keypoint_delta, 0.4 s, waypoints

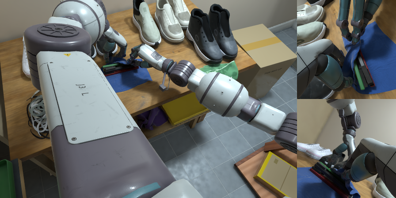R -65 664 660, -65 64 41, -48 -76 44, 0, tips 21 47 155, 30 62 155, 6 59 154. L -162 698 698, -30 94 -16, -83 -34 -45, 25, tips 22 -34 153, 30 -81 154, 6 -78 155. Base. Camera 1495, 1 83 56, 100 -1 0

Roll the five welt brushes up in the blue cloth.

R500500500t502522493i499491496m500496498 L503500502513506506495497497t500495500i500506500m500508500 B500500500
